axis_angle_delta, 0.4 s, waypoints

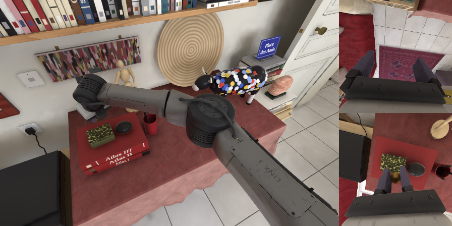R 703 66 257, 40 19 -90, 43 -90 0, 24. L 314 397 344, 0 0 -100, 0 -100 0, 94. Head -23 48. Camera 233 -31 697, 62 -27 -74, -39 -92 0

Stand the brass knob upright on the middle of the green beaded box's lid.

right position: 0.8 2.2 -5.8; rotation: -0.67 -0.73 0.16 0.3; gripper: 0.0
left position: 0.0 0.0 0.0; rotation: -0.85 -0.16 0.50 0.1
